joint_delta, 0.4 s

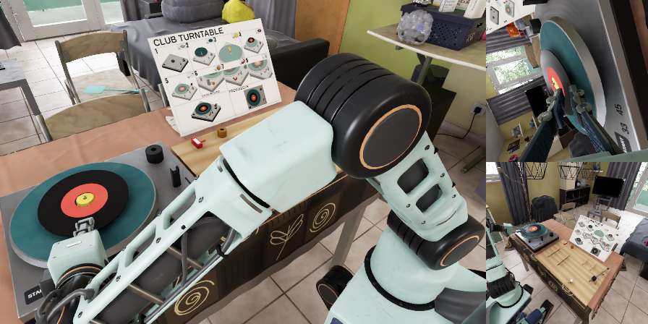R joints -65 37 2 93 -73 73 36, 483 402 126, 85 -31 -42, -39 15 -91, 13. Torso joints 147. Base. Camera 39 476 583, 52 -58 -63, -73 -69 2

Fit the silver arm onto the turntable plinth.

R486482515498527520487500 B500500500
